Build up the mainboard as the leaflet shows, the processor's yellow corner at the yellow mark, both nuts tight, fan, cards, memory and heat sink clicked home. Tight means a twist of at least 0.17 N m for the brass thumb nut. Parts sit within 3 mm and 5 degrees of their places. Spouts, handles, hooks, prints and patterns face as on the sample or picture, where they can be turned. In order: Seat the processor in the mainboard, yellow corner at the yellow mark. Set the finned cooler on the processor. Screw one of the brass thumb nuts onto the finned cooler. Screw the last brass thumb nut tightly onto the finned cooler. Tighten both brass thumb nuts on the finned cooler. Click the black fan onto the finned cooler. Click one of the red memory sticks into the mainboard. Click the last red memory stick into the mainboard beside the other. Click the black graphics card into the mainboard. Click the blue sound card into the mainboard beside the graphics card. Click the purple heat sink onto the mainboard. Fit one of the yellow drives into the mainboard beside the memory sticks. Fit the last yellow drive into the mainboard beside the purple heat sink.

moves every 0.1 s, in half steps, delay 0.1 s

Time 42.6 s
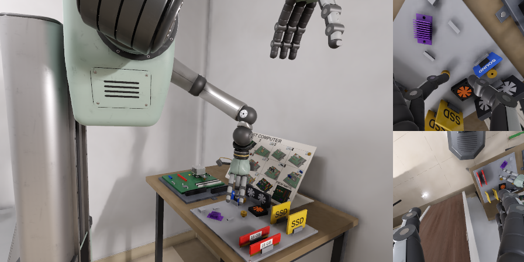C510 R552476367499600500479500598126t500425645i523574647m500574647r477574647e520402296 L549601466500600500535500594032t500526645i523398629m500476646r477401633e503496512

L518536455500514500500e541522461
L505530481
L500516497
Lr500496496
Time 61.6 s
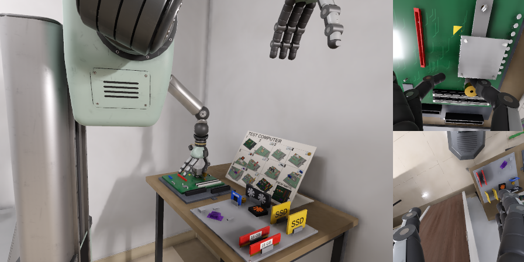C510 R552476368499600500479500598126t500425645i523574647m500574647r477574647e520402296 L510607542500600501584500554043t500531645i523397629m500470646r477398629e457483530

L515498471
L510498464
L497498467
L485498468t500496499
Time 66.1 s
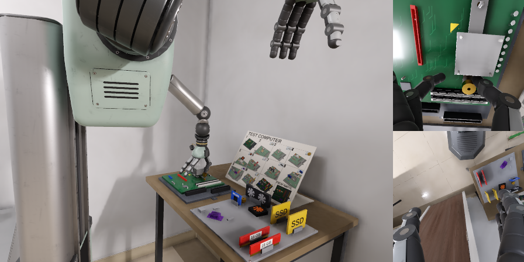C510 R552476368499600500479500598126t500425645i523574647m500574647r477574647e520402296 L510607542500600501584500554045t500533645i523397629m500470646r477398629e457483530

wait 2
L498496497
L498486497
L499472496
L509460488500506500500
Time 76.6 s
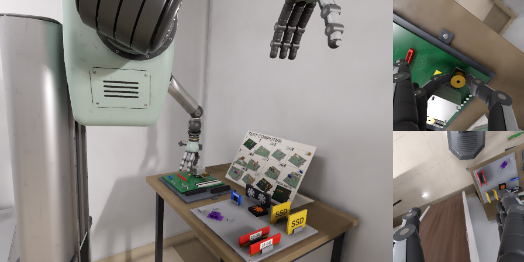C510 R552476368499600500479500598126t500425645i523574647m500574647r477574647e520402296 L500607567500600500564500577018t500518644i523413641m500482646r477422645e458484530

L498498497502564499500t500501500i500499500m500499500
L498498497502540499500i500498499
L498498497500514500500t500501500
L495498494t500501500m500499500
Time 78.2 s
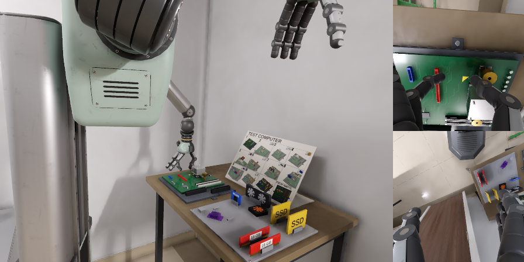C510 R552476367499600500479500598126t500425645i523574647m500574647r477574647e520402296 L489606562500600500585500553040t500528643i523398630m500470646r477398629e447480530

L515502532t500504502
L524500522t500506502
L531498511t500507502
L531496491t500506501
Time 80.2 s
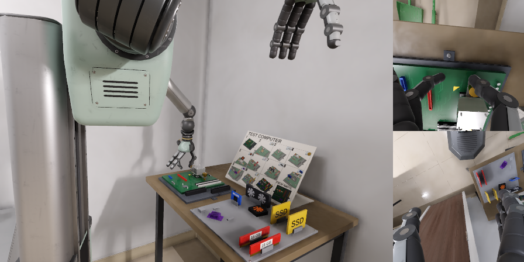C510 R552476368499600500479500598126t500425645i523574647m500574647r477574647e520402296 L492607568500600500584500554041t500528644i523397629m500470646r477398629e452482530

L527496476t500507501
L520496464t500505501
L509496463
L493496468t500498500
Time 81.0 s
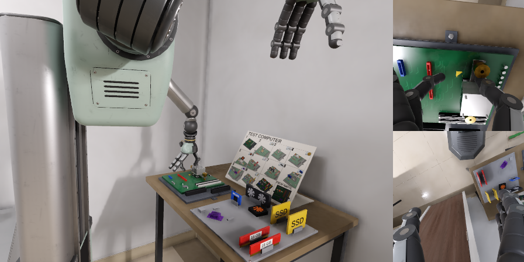C510 R552476367499600500479500598126t500425645i523574647m500574647r477574647e520402296 L493607558501600500585499553049t500536646i523397629m500470646r477398629e448480530

L470498521t500493499
L477498533t500496499
L490498536
L505498532t500503500
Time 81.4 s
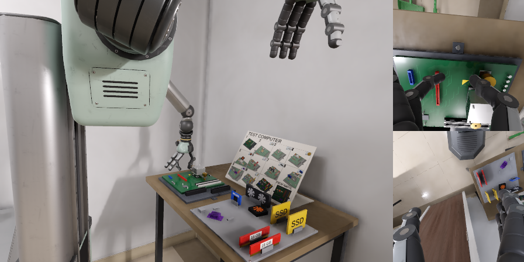C510 R551476367499600500479500598126t500425645i523574647m500574647r477574647e520402297 L488606563500600500584500553039t500527644i523397629m500470646r477398629e447480530

L515498526t500504501
L526498518t500505501
L533496510t500506501e537506502
L532496493t500507501e528502501
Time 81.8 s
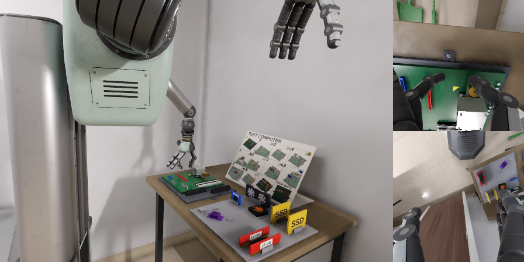C510 R552476368499600500479500598126t500425645i523574647m500574647r477574647e520402296 L492607568500600500584500554041t500528644i523397629m500470646r477398629e452482530

L528496478t500507501
L520496464
L509496463
L494496466t500497500
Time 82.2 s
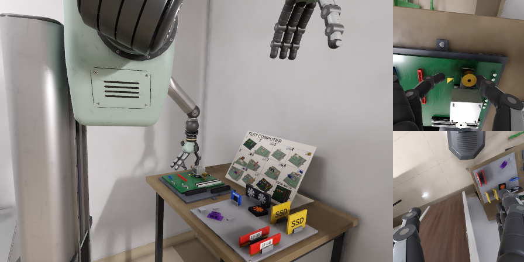C510 R552476368499600500479500598126t500425645i523574647m500574647r477574647e520402296 L497607563500600500584499554051t500538645i523397629m500470646r477398629e453481530

L484498472t500496500
L474498480t500495500
L467498487t500493500
L467498503t500492499
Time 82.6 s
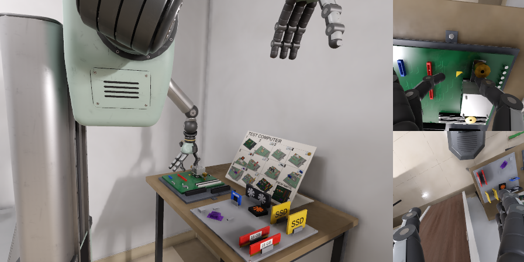C510 R552476367499600500479500598126t500425645i523574647m500574647r477574647e520402296 L493607558501600500585499553049t500536646i523397629m500470646r477398629e448480530

L472498522t500493499
L479498534
L490500536
L505500529t500503501
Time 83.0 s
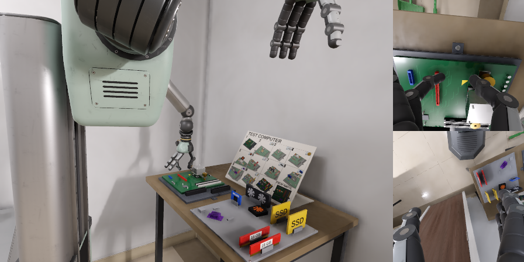C510 R551476368499600500479500598126t500425645i523574647m500574647r477574647e520402297 L488607563500600500584500554040t500527644i523397629m500470646r477398629e448480530

L517498525t500504501
L525496519t500505501
L533496510t500506501
L532496493t500507501
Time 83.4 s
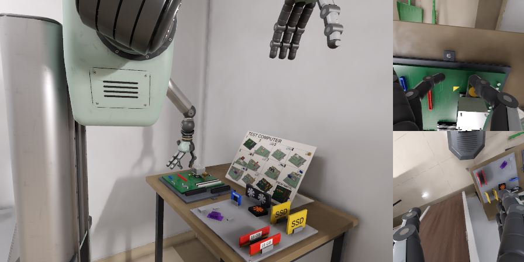C510 R552476368499600500479500598126t500425645i523574647m500574647r477574647e520402296 L492607568500600500584500554041t500528645i523397629m500470646r477398629e452482530

L527496479t500507501
L520496477
hold
hold
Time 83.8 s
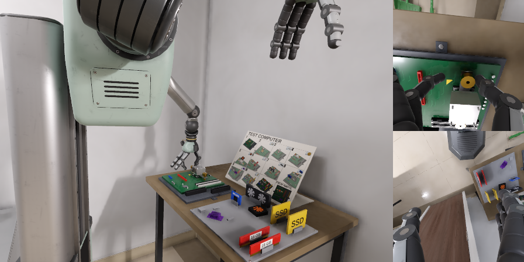C510 R552476368499600500479500598126t500425645i523574647m500574647r477574647e520402296 L496607565500600500584500554049t500537646i523397629m500470646r477398629e454482530

Lt500497499
L496498498t500496499
Lt500495499
Lt500494499
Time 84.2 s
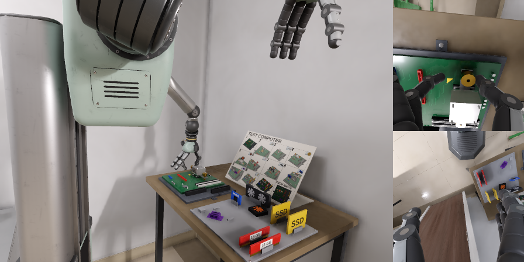C510 R552476368499600500479500598126t500425645i523574647m500574647r477574647e520402296 L496607565500600500584500554049t500536645i523397629m500470646r477398629e454482530

Lt500494499
Lt500493499
Lt500493499
Lt500492499
Lt500492499
Lt500491499
hold
Lt500491498
Lt500491498
L494498502t500497499m500503500
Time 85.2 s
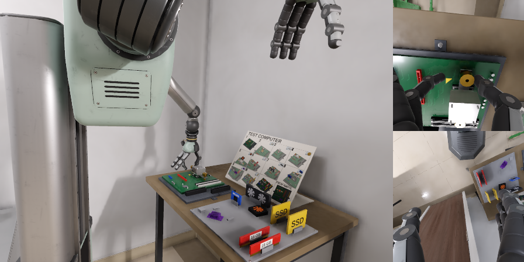C510 R552476368499600500479500598126t500425645i523574647m500574647r477574647e520402296 L497607565501600500584499554047t500534645i523397629m500470646r477398629e454482530

L498498517t500499500m500504501
L500496520498492501500m500504500
L506496511500478500500t500498500m500502500
L507498499500468500500t500493499i500502501m500507498r500502502
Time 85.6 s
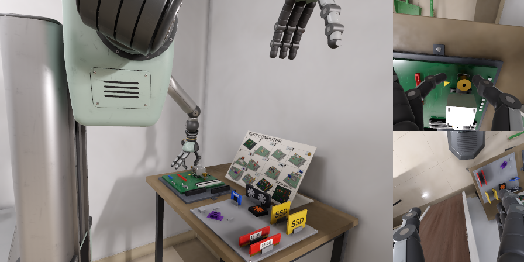C510 R551476368499600500479500598126t500425645i523574647m500574647r477574647e520402296 L497607568500600499582500558042t500533645i523397629m500473647r477398629e457483530

L506498495500464500500t500497500i500500499m500502500r500500499
L505496494500464500500t500495500i500499499
L502496493500464500500t500497500i500499499m500504500r500500499
L505496494500462500500t500499500i500499500m500499500
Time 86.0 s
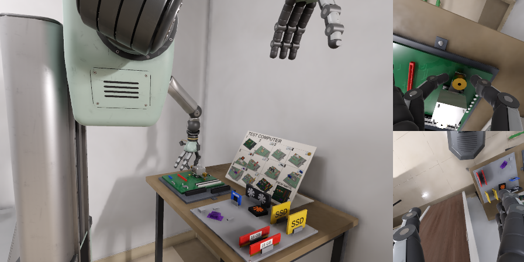C510 R552476368499600500479500598126t500425645i523574647m500574647r477574647e520402296 L498607568500600499563500577035t500528645i523397629m500476646r477401632e457484530

L505498494500464500500t500499500r500496496
L504498495500472500500r500496496
L500498497500486500500
hold
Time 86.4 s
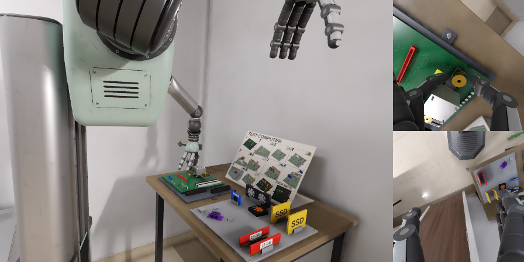C510 R552476368499600500479500598126t500425645i523574647m500574647r477574647e520402296 L500607567500600499544501590034t500527645i523397629m500475646r477402633e457484530

hold
L500496497t500499500m500501500
L500496497503502500500t500496500m500504500
L500496497t500492500m500508500
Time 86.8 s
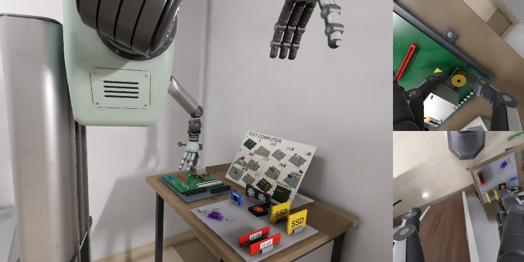C510 R552476368499600500479500598126t500425645i523574647m500574647r477574647e520402296 L500606567500600500543500590032t500526645i523397629m500476646r477402633e457484530

L499496498502500499500t500490500m500510500
Lt500497499m500504499r500496496
L498498497500498500500t500500501m500499500r500495496
Lt500497499m500505498r500496496
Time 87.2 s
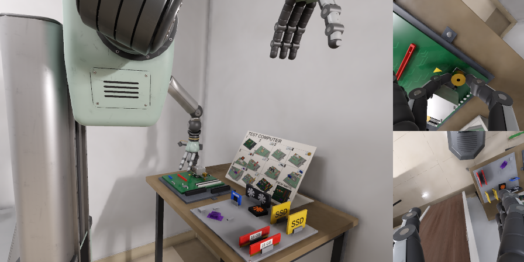C510 R552476368499600500479500598126t500425645i523574647m500574647r477574647e520402296 L500606567500600501543499590022t500521645i523397629m500481646r477402633e457484530

L499500498500506500500t500493498i500503503m500512497r500499499
L499500498500534500500t500489496i500506505m500517494r500504503
L498498497500562500500t500493497i500504504m500512496
L499498498500572500500t500498500i500499499m500503499r500498499
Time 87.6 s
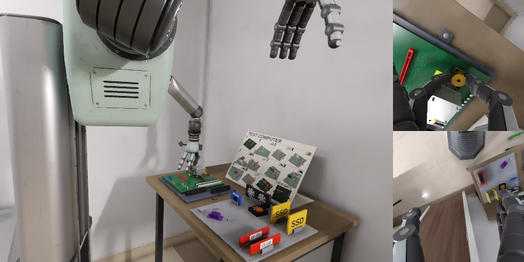C510 R552476368499600500479500598126t500425645i523574647m500574647r477574647e520402296 L500607567500600500563500578018t500519644i523401633m500483646r477406637e457484530

L499498498500564500500t500501500i500496496m500498500r500494495
L500498497500540500500t500502500m500498500
L498498497t500502500m500498500r500495496
L494496495t500502500
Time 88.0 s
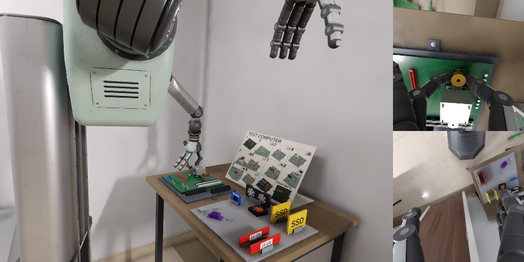C510 R552476368499600500479500598126t500425645i523574647m500574647r477574647e520402296 L500607567500600500584500554023t500521645i523401633m500481646r477404635e458484530

L490496490t500504500m500497500
L486498475t500508500m500493500r500497498
L481498462t500511500m500490501r500497498
L477498460500500500500t500509499m500492500r500497497
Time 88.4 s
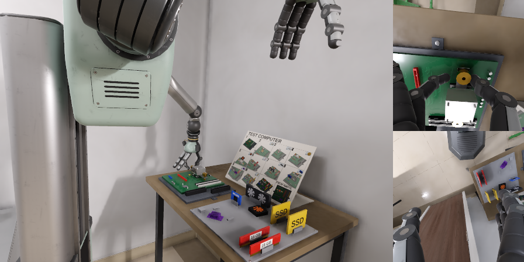C510 R552476368499600500479500598126t500425645i523574647m500574647r477574647e520402296 L498607563500600500584500554039t500532645i523402633m500475646r477400632e454483530

L474496467m500495500
L472498476
L466498486t500496499
L466498501t500494499m500499500
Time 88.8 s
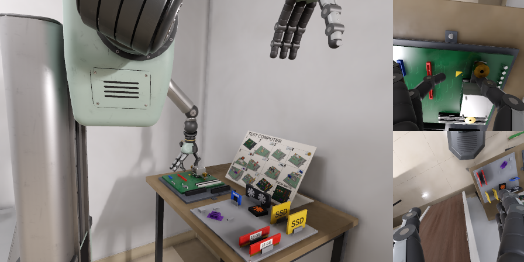C510 R552476367499600500479500598126t500425645i523574647m500574647r477574647e520402296 L494606558501600500585500553051t500539645i523402633m500470646r477398630e448480530

L468498520t500493499
L474498535t500493500
L474498545t500494500
L490500546
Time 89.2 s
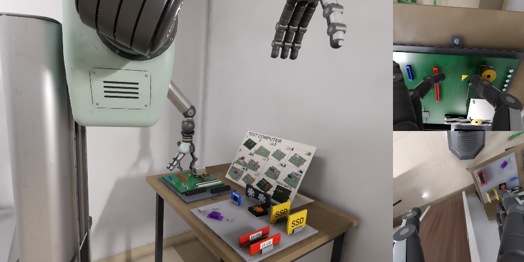C510 R552476367499600500479500598126t500425645i523574647m500574647r477574647e520402296 L489606562500600500585500553039t500527643i523402633m500470646r477398629e447480530

L513502533t500504502
L524500522
L533498510t500506502
L530494489e523502500
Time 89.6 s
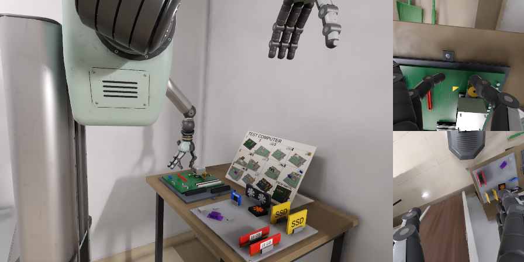C510 R552476368499600500479500598126t500425645i523574647m500574647r477574647e520402297 L492607568500600500584500554042t500529645i523402633m500470646r477398629e452483530

L526494475t500505501e516496501
L514496466
L505498464
L489498470t500497499
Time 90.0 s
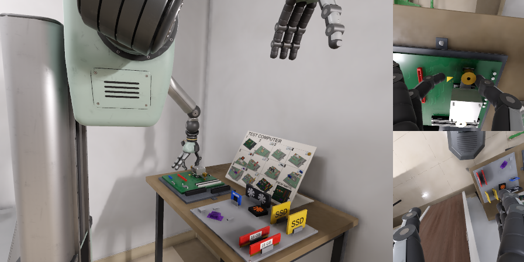C510 R552476367499600500479500598126t500425645i523574647m500574647r477574647e520402296 L497607562500600500584500554049t500537646i523402633m500470646r477398629e453482530

L481498472
L473498478t500495499
L466498486t500494499
L465498504t500494499
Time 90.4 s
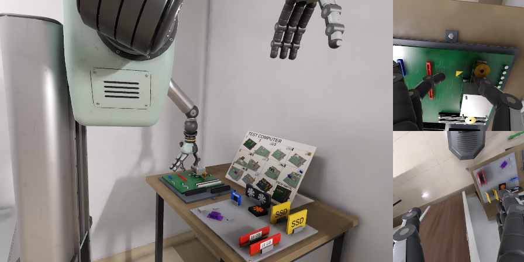C510 R552476368499600500479500598126t500425645i523574647m500574647r477574647e520402296 L493607558500600500584500554046t500534645i523402633m500470646r477398629e449480530

L472498519
L476498534
L484498538
L500500533t500504501
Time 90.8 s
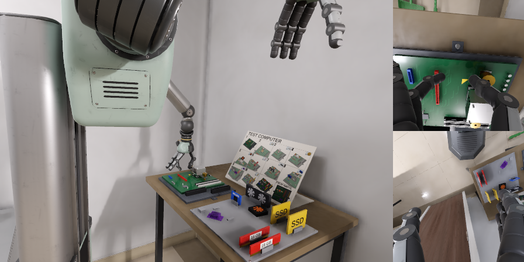C510 R552476367499600500479500598126t500425645i523574647m500574647r477574647e520402297 L489606562500600500584500554039t500527644i523402633m500470646r477398629e448480530

L515500526t500505501
L525498519t500506501
L532496508t500507501
L529494492t500506501
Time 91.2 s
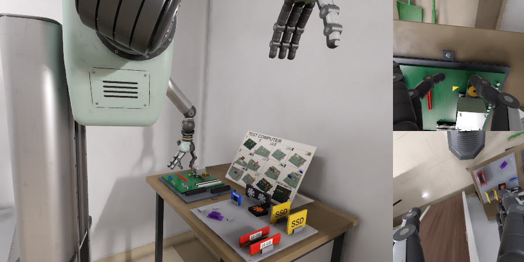C510 R552476368499600500479500598126t500425645i523574647m500574647r477574647e520402297 L492607568500600500584500554043t500530644i523402633m500470646r477398629e453482530

L526494475t500505501
L516496465
L505498464
L492498471t500498500
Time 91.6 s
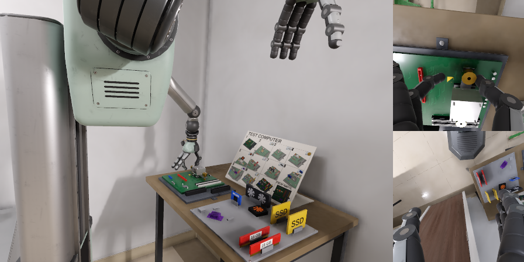C510 R552476367499600500479500598126t500425645i523574647m500574647r477574647e520402296 L497606562500600500584500554050t500537646i523402633m500470646r477398629e453482530

L482498473t500496500
L474498480t500495499
L466498486t500494499
L465498504t500493499
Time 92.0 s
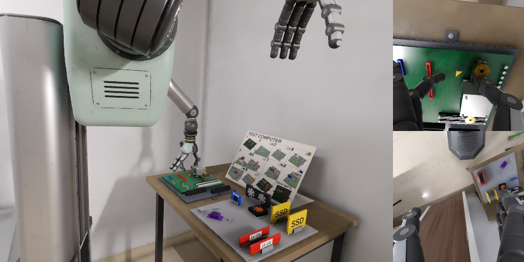C510 R552476367499600500479500598126t500425645i523574647m500574647r477574647e520402296 L493607558500600500584500554048t500535645i523402633m500470646r477398629e448480530

L473498521
L476498534t500495499
L475498542
L482498549t500499500
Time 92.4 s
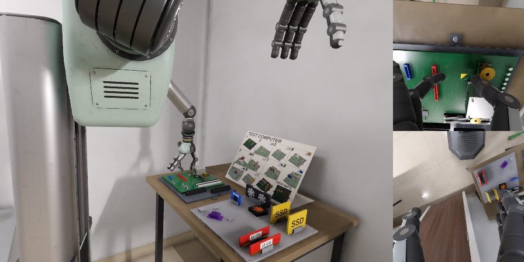C510 R552476366499600500479500598126t500425645i523574647m500574647r477574647e520402296 L491606560500600499586501552038t500525643i523402633m500470646r477398629e448480530

L502498544t500505501
L524502524t500506501
L531498511t500506501
L531496491t500506501
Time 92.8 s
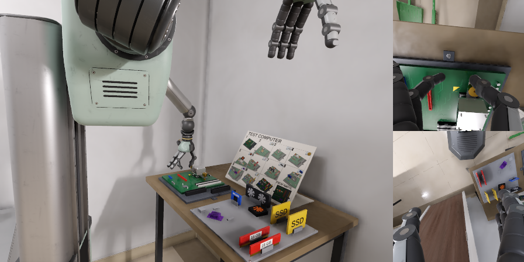C510 R551476369499600500479500598126t500425645i523574647m500574647r477574647e520402297 L492607568500600500584500554042t500530644i523402633m500470646r477398629e453482530

L523494477t500505501
L510496477t500503501
hold
L495498496t500498500
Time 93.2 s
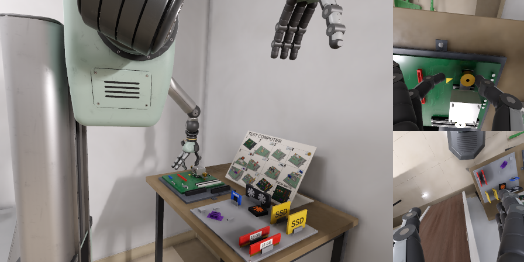C510 R552476367499600500479500598126t500425645i523574647m500574647r477574647e520402296 L497606565500600500584500554049t500536646i523402633m500470646r477398629e454482530

Lt500497500
L497498500500498500500t500499499m500501500
L501498502500488500500m500505500
L505498504500478500500
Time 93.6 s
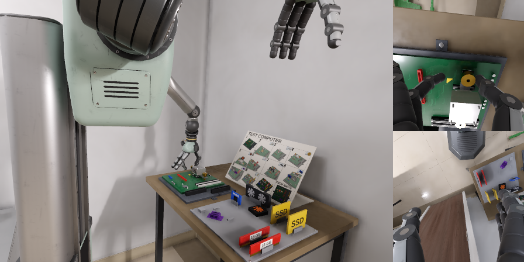C510 R552476368499600500479500598126t500425645i523574647m500574647r477574647e520402296 L497607565500600500582500557048t500536645i523402633m500471646r477398629e454483530

L510498503500474500500m500505500
L511498504500472500500t500496500i500496497
L512498506502472499500t500492499i500498498m500508498r500504503
L511498504502474499500t500497500i500496496m500501500r500499500
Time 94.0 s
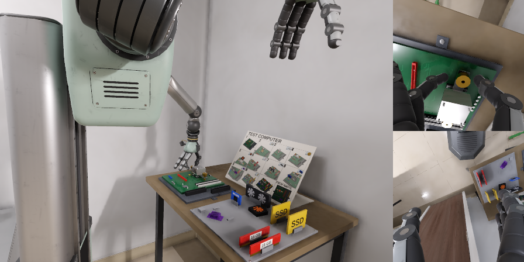C510 R552476368499600500479500598126t500425645i523574647m500574647r477574647e520402296 L499607567500600500568500573039t500533645i523400632m500476646r477399630e456484530

L506498501500484500500t500496500
Lt500496500m500497501
L499496498i500499499
Lt500499500m500502500
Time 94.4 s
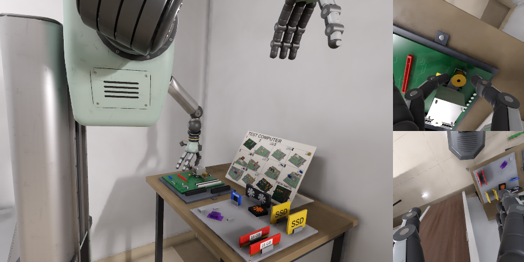C510 R552476368499600500479500598126t500425645i523574647m500574647r477574647e520402296 L500607567500600500563500578035t500529645i523398629m500476646r477397629e457484530

Lt500495499i500503503m500509498r500503503
Lt500498500i500499500m500499500r500500501
L498498497500498500500t500491498i500502502m500511497r500502502
L498498497500494500500t500499501i500499499m500498501r500499499
